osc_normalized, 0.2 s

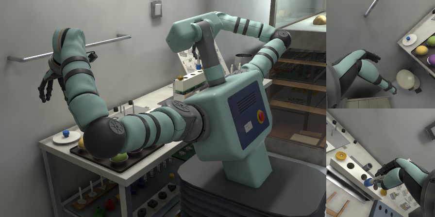R 443 -410 234, -1 -1 -100, 100 -4 -1, 6, tips 13 30 104, 20 48 105, 5 49 105. L 419 421 273, 0 0 -100, -100 -9 0, 81, tips 13 10 103, 18 -89 104, 3 -90 105. Base. Camera -380 952 592, 57 -74 -37, -80 -60 -4

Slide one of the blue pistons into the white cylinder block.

[0.076, 0.266, -0.002, 0.000, 0.000, 0.000, 1.00, 0.000, 0.000, 0.000, 0.000, 0.000, 0.000, 0.000, 0.000, 0.000, 0.000, 0.000, 0.000, 0.000, 0.000, 0.000, -1.00, 0.000, 0.000, 0.000, 0.000, 0.000, 0.000, 0.000, 0.000, 0.000, 0.000, 0.000, 0.000]
